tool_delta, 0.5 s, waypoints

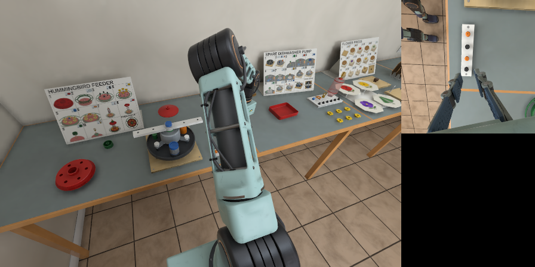R 180 595 611, 0 100 -1, -59 0 81, 32. Base. Camera 727, 0 71 70, 100 0 0

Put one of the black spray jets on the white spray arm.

R488490559500499506499
